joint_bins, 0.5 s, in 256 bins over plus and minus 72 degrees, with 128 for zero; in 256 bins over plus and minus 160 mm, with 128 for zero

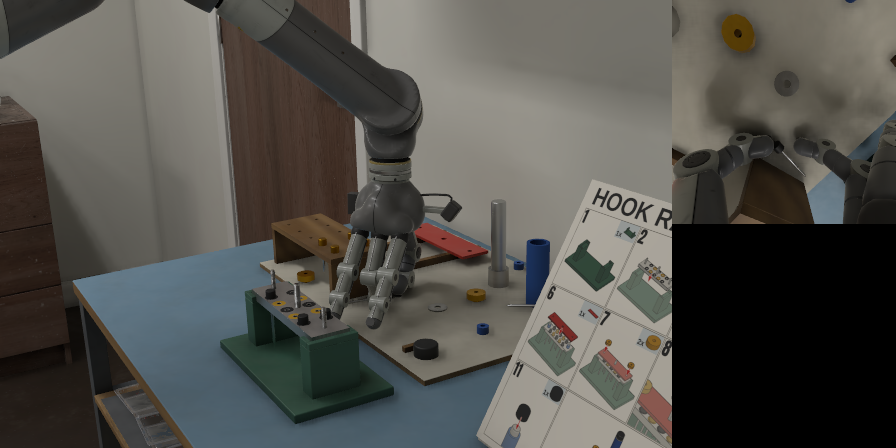R joints -13 64 -32 77 17 61 106, 694 -81 14, -6 -4 -100, -85 -52 7, 23, tips 0 -25 157, 30 125 157, 0 22 160, -30 123 159. Torso joints 773. Base. Camera -24 -1138 540, 49 82 -31, 85 -53 -5

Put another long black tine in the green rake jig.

130 126 130 131 127 125 121 39 128 128 128 128 128 128 128 128 128 128 128 128 128 128 128 128
